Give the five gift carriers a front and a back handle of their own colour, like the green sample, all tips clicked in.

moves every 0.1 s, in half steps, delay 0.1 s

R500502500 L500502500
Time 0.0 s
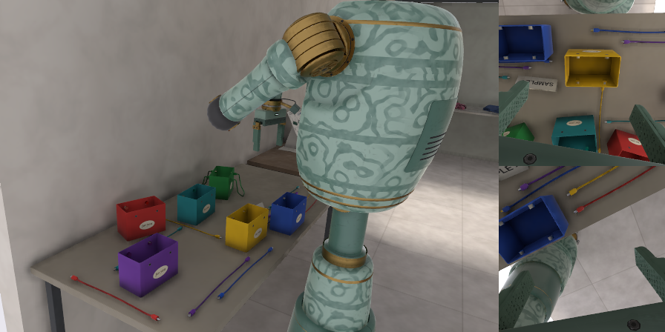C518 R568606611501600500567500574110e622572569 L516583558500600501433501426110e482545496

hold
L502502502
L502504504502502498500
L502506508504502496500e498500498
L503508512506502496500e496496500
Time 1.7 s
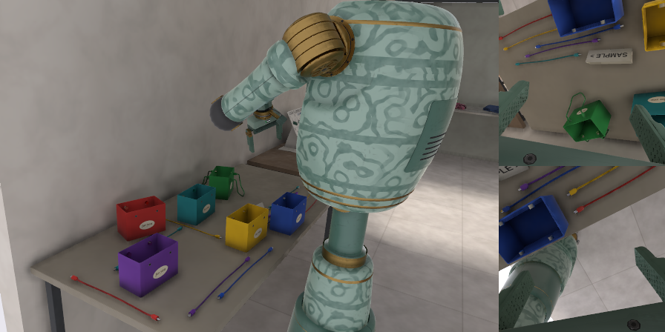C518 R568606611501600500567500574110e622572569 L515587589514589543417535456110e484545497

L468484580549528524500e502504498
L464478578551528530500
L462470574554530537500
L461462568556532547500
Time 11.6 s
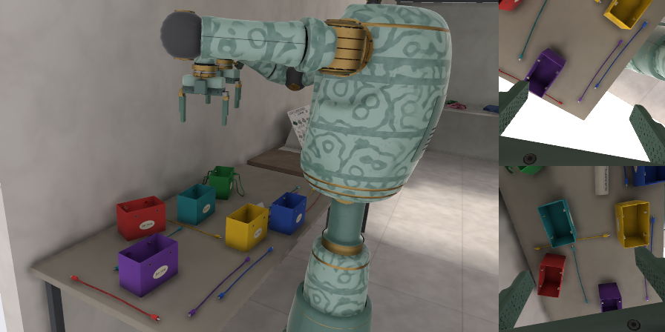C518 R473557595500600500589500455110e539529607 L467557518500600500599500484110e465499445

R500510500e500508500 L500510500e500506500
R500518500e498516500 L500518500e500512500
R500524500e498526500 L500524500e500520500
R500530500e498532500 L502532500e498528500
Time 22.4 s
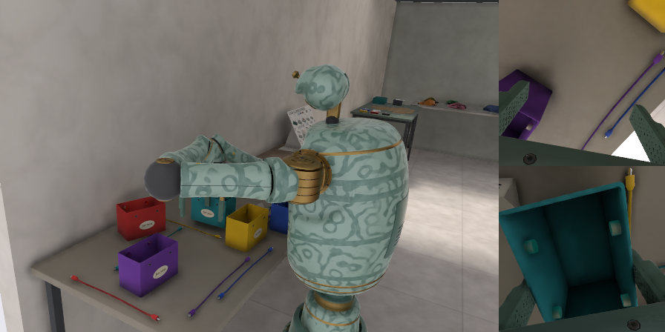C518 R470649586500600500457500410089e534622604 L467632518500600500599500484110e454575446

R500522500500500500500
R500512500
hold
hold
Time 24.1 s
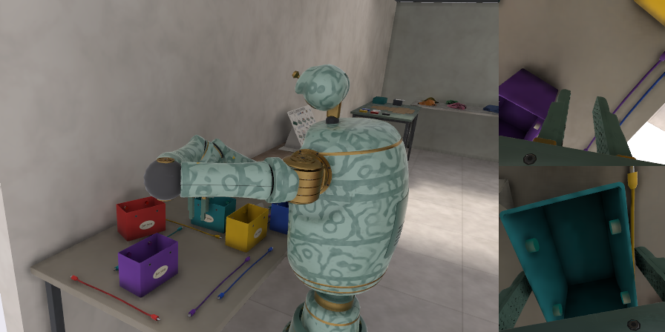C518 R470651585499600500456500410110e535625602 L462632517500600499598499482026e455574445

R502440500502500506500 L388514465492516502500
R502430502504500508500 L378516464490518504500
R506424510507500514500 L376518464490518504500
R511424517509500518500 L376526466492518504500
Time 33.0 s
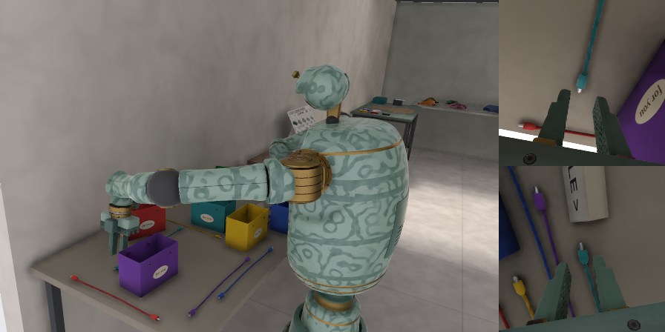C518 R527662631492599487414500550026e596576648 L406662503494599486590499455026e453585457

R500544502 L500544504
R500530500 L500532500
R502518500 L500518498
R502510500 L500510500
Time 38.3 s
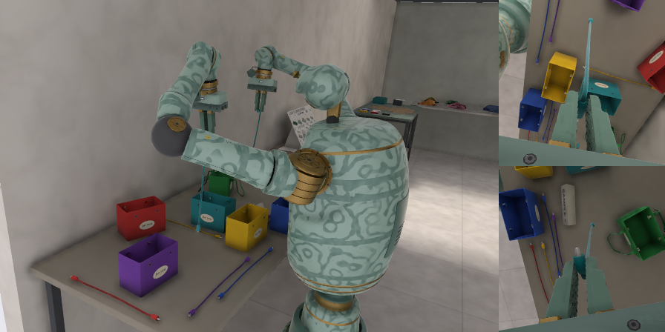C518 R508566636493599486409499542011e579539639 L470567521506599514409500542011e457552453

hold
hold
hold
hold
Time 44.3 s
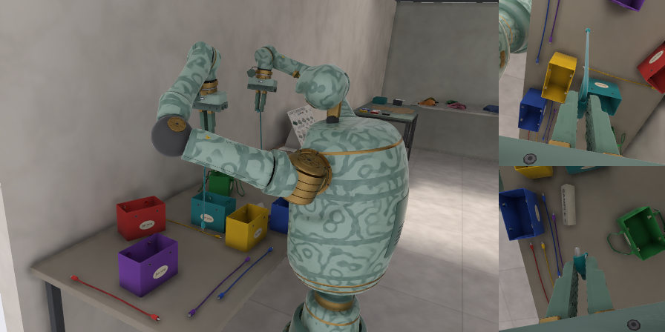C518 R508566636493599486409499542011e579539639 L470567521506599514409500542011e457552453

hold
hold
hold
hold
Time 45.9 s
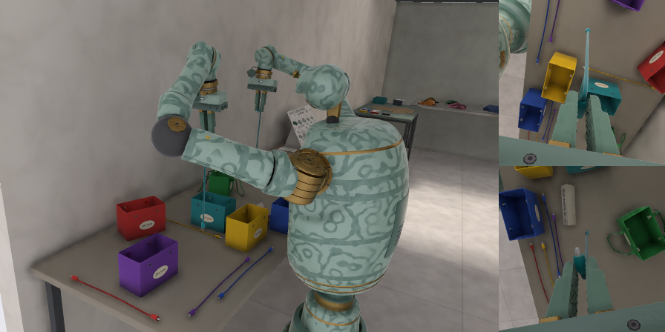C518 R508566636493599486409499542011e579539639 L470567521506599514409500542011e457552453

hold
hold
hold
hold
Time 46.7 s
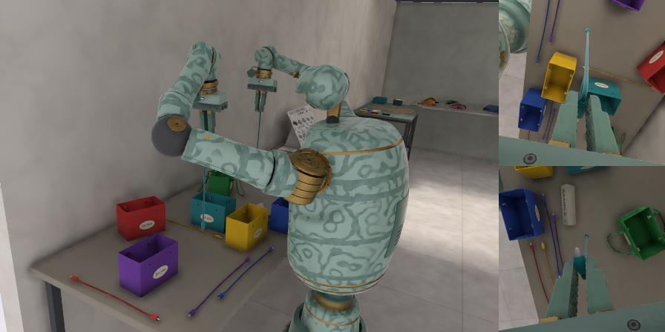C518 R508566636493599486409499542011e579539639 L470567521506599514409500542011e457552453

hold
hold
hold
hold
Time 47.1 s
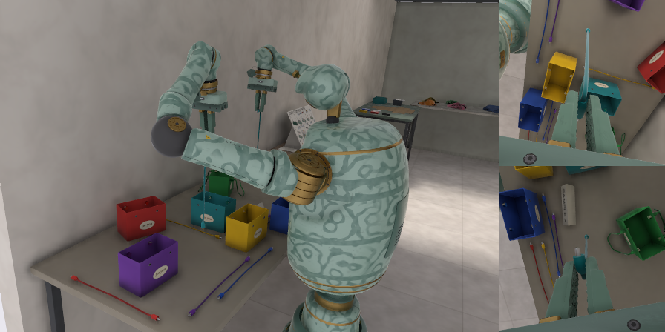C518 R508566636493599486409499542011e579539639 L470567521506599514409500542011e457552453

hold
hold
hold
hold
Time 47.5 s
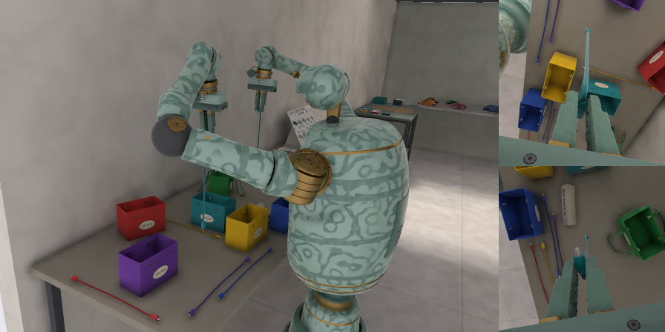C518 R508566636493599486409499542011e579539639 L470567521506599514409500542011e457552453

hold
hold
R502514500 L502514498
R500528500 L500530500
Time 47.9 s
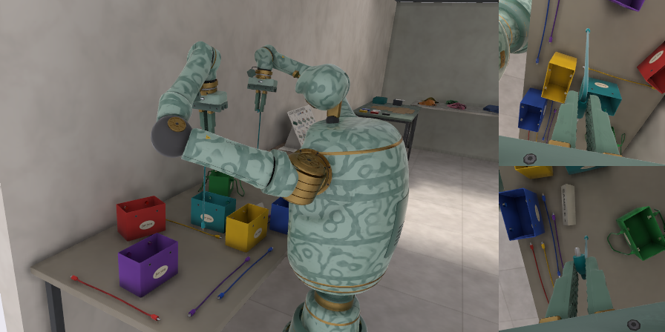C518 R508566636493599486409499542011e579539639 L470567521506599514409500542011e457552453

R498552500 L498556504
R494574496 L495578512500502500500
R479584485 L488588533
R461588474 L480590551
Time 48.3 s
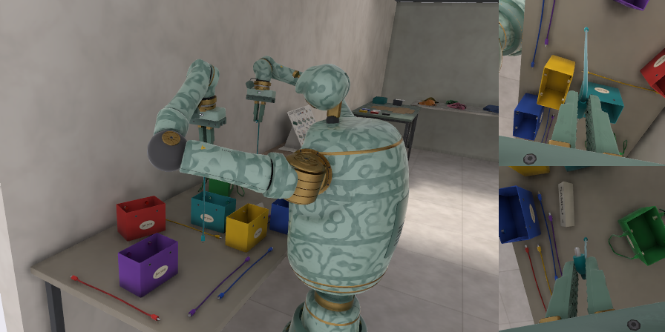C518 R507580635493599486409500542011e580545642 L469581523507599514410500543011e455560453

R444586463 L475588569
R436584453 L470586580
R430582451 L468584582
R428582453 L466584582
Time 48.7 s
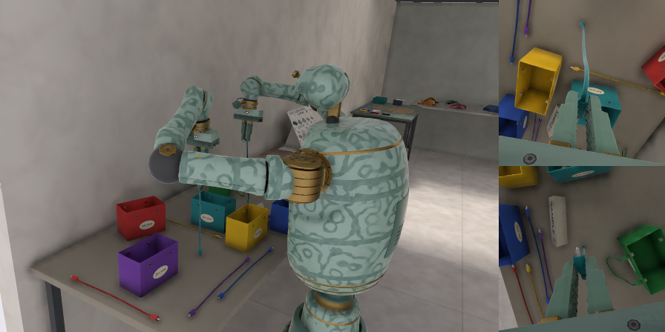C518 R494599626494599486409500542011e570553643 L463600539507599514410501543011e453571463

R430586461e433530483 L462586576
R434592469 L459590572
R435596475 L457592568
R435598481 L457594566
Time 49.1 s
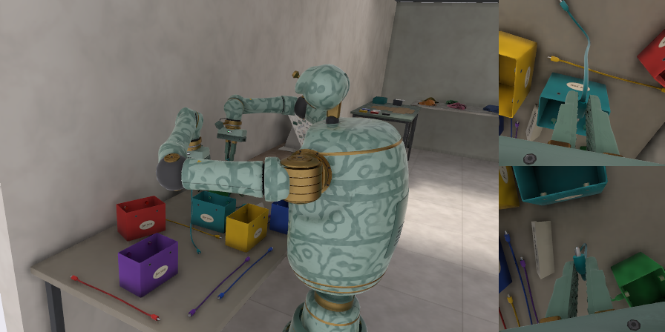C518 R478618618494599486409500542011e555560640 L455619556508599514410501543011e454581476

R437598483500502502500 L457592566
R441598483 L459592564
R451590486500500502500 L465586554500500504500
R463578490 L472576539
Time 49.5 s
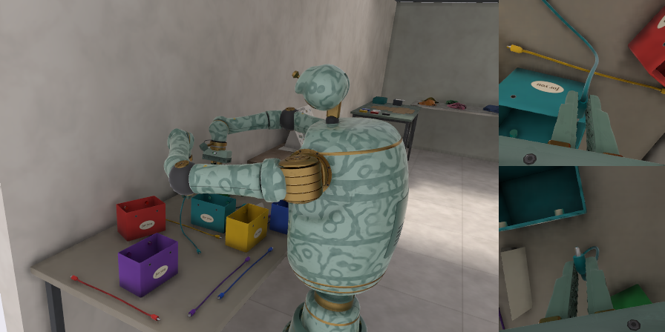C518 R465640615494599486409501542011e541572633 L446640570508599514410501543011e458590491

R480554495 L485554523
R492534498 L494534508
R498516498 L498516500
hold
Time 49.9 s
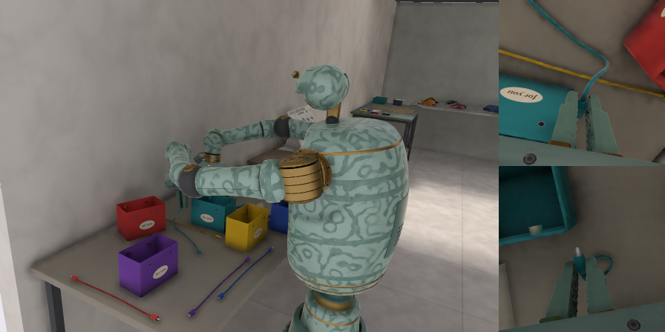C518 R461651614493599486409500542011e535580629 L443650575507599514410500543011e463595499

hold
L500500500
hold
hold
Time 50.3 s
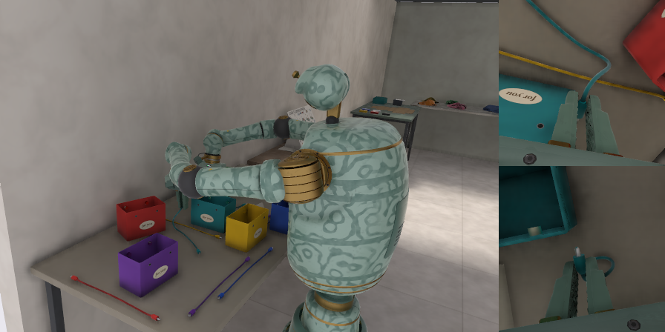C518 R461651614493599486409500542011e535581629 L443650575507599514410500543011e463595498

hold
hold
hold
hold
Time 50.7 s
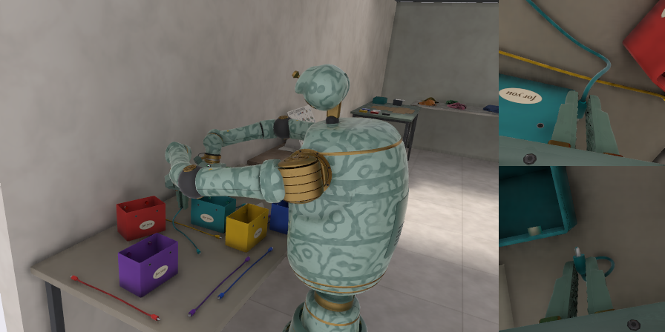C518 R461651614493599486409500542011e535581629 L443650575507599514410500543011e463595499

hold
hold
hold
hold
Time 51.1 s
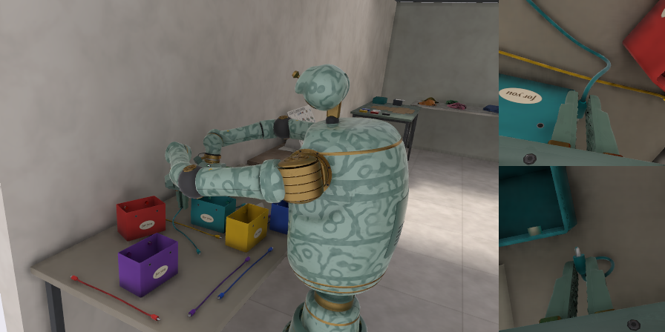C518 R461651614493599486409500542011e535580629 L443650575507599514410500543011e463595499

hold
hold
hold
hold
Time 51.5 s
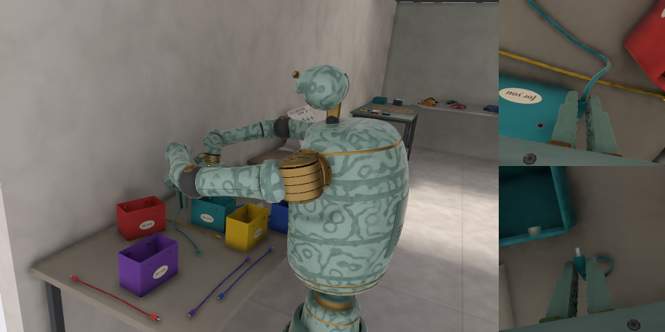C518 R461651614493599486409500542011e535580629 L443650575507599514410500543011e463595499

hold
hold
hold
hold
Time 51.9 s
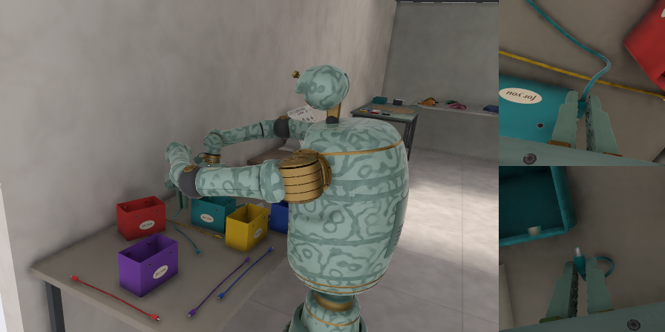C518 R461651614493599486409500542011e535581629 L443650575507599514410500543011e463595499

hold
hold
hold
hold
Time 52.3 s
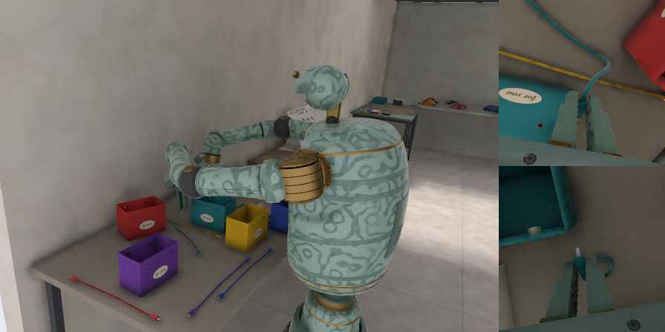C518 R461651614493599486409500542011e535581629 L443650575507599514410500543011e463595499

hold
R504500498 L504502498
R517500489 L520500493
R531500480500502500500 L537500488
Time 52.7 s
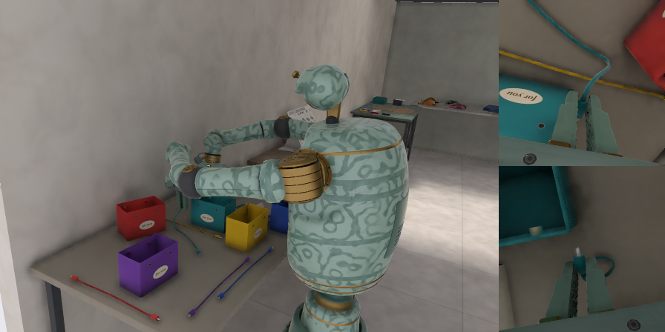C518 R462650613493599486409500542011e535580629 L444650574507599514410500543011e463595498

R535498476 L546498490500502500500
R531498472498502498500 L544498494
R515502479 L530500501
R501502488 L512502505
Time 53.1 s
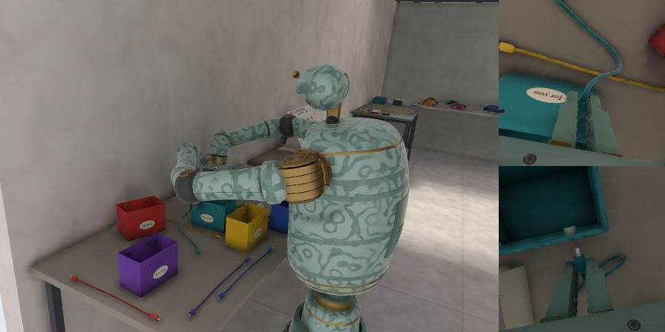C518 R468650608493599486410500544011e540579633 L453650573506599514410500544011e461597494

L504502506
hold
hold
L500502500
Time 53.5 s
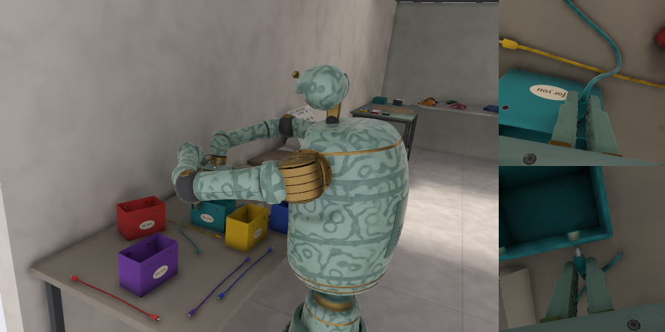C518 R468650607494599485410501544011e540580633 L454650574507599514410500544011e462597494

hold
hold
hold
R500502496502500502500
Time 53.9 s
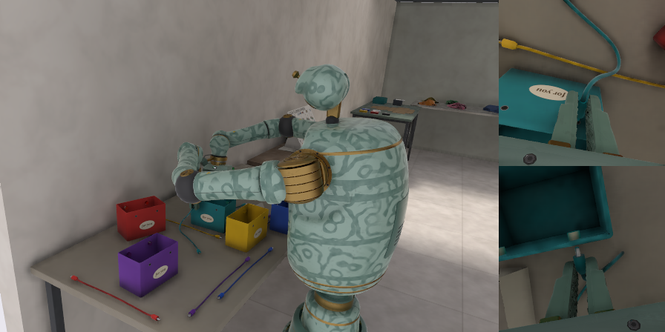C518 R468650607494599485410501544011e540580632 L453650574507599514410500544011e462597495

R498504492 L500502502
R498504492 L502502504
R498502492 L504502506
R495500488 L506500510502500500500
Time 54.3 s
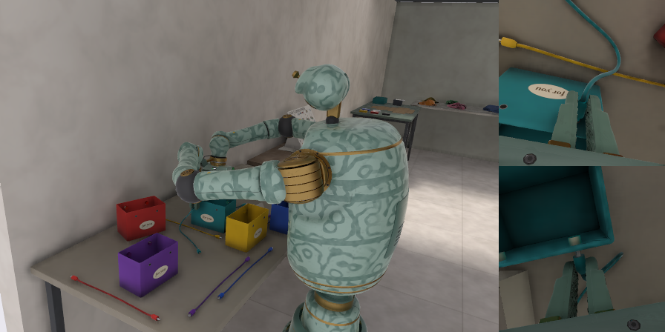C518 R467650606493599486410500544011e539580632 L454650574507599514410500544011e462597495

R495498484498500502500 L507500514504500498500
R493498480494498502500 L509500518506500498500
R491498474492498504500 L515498521508502498500
R491500476 L515498519
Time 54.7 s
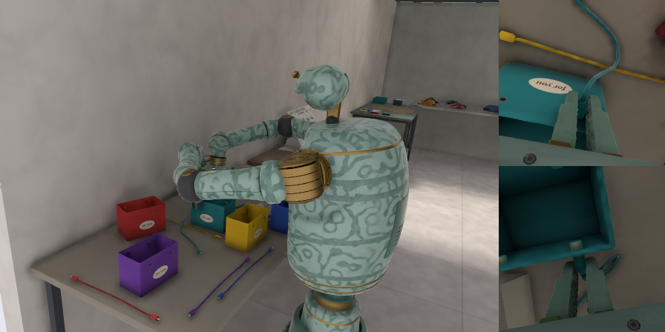C518 R466650605493599486410500544011e538580632 L454650576507599515410500543011e463598496

hold
R495498480494498502500
hold
hold
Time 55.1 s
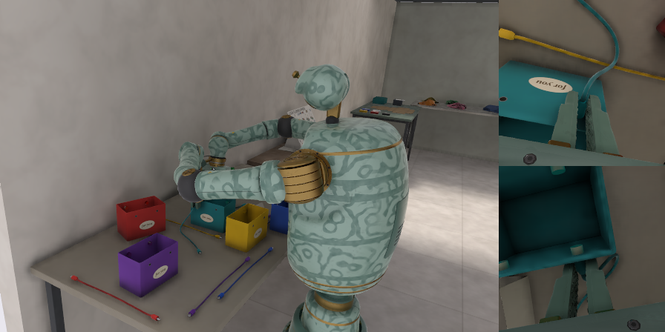C518 R466650604492599486410499544011e538580631 L454650577507599515410500543011e463598497

hold
hold
hold
hold
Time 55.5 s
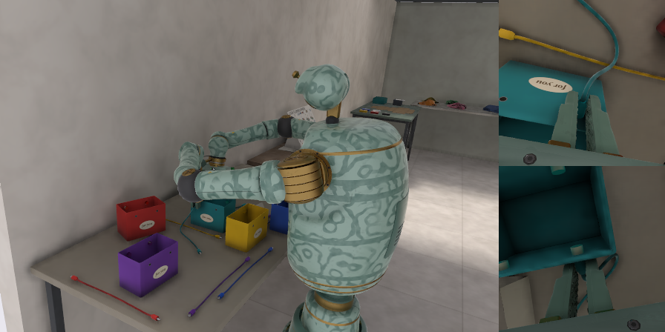C518 R466650604492599486410499544011e538580631 L454650577507599515410500543011e463598497

hold
hold
hold
hold
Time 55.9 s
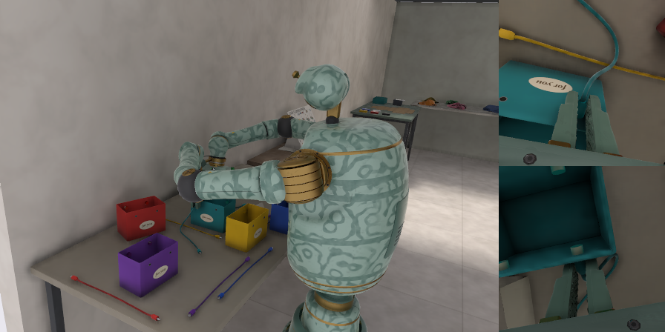C518 R466650604492599486410499544011e538580631 L454650577507599515410500543011e463598497

hold
hold
hold
hold
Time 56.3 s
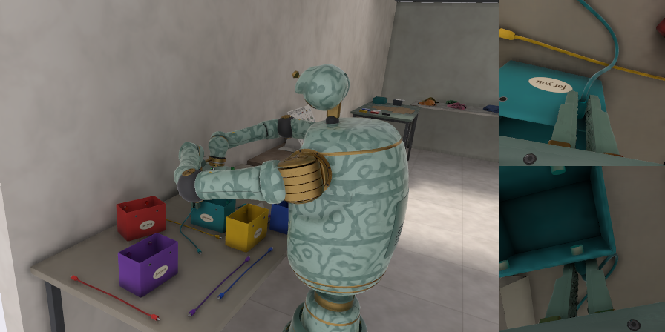C518 R466650604492599486410499544011e538580631 L454650577507599515410500543011e463598497

hold
hold
hold
R497500486496498502500 L510500510504502498500
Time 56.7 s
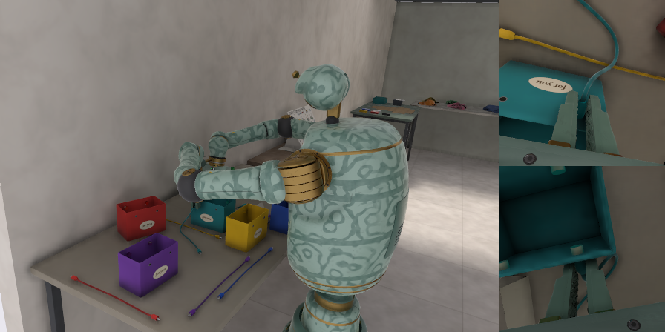C518 R466650604492599486410499544011e538580631 L454650577507599515410500543011e463598497

R500500492498498500500 L506500504502502498500e504508502
R502500496500498500500 L504500500500500500500
R504502502502500500500 L502502496498500502500
L500502496
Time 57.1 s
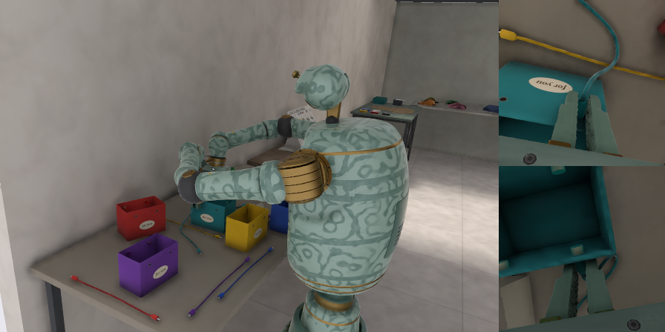C518 R466650604492599486410499544011e538580631 L454650577507599515410500544011e463598497

R502502504 L500502496498500500500
R502502504502500498500
hold
hold
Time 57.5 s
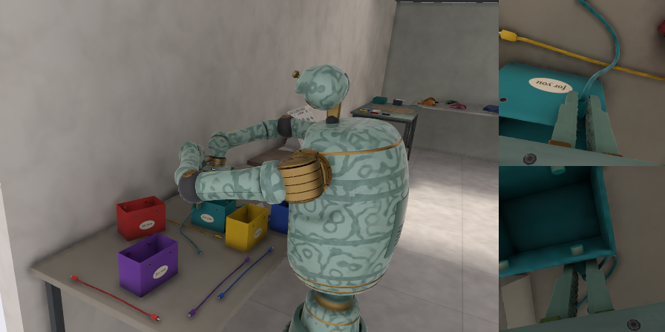C518 R466650604493599486410500543011e538580631 L455650576507599515410500544011e463598497

R502502502500500500515 L500502498500500500515
R500502498 L500502500
hold
R500500498502500500500
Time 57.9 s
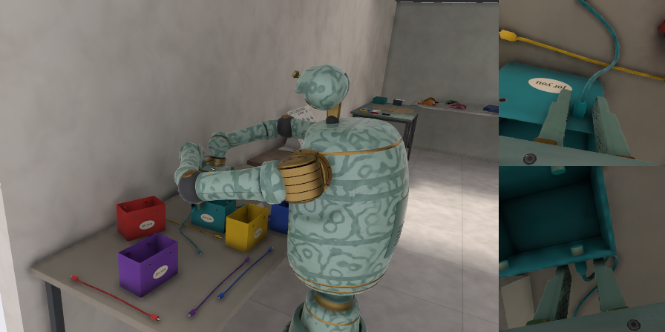C518 R466650603493599486410500543026e538580631 L455650577507599515410500544026e463598497

hold
R502502500
hold
hold
R500488500 L500490500
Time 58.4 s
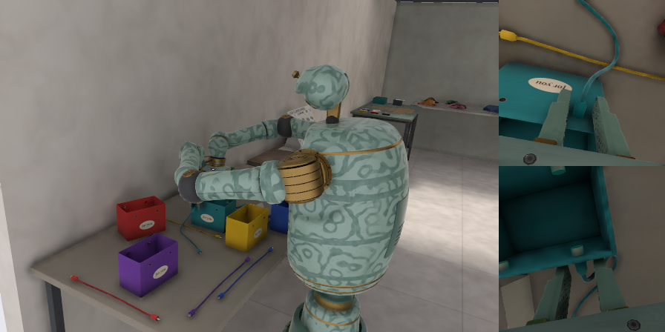C518 R466650604493599487410499543026e538580631 L455650577507599515410500544026e463598497

R502476500500498500500 L502480500502502500500
R502472500500492500500 L502474498502506500500
R502472500500482500500 L502476494500512500500
R506468504500464500500 L503480486500526500500
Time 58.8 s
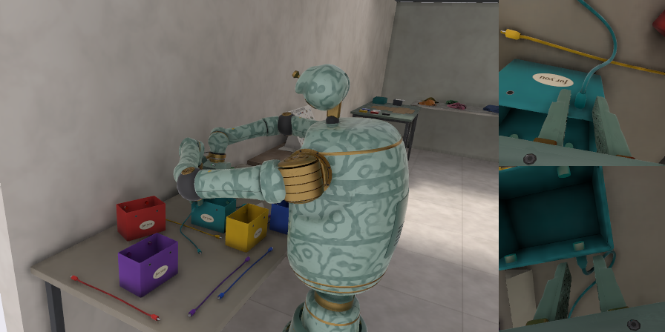C518 R466645604494599486408499539026e538577631 L455645576507599515412499547026e462596497

R515468511500444500500 L505488474500542500500
R527476523500426500500 L508496460498560500500
R538490532500416500500 L512504449498572500500
R544504538500412500500 L511512445500576498500
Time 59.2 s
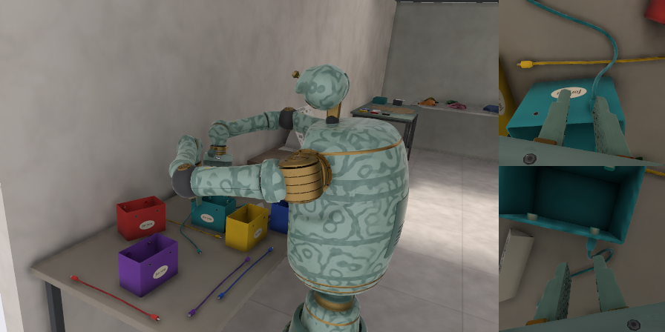C518 R471639607500599485400499493026e539572632 L456643569512599511435499576026e460593493

R546514538500410500500 L511516443500578498500
R544520536500410500500 L511520443500580500500
R542524538500410500500 L511520443500580500500
R542528536500410500500 L511520445498580500500
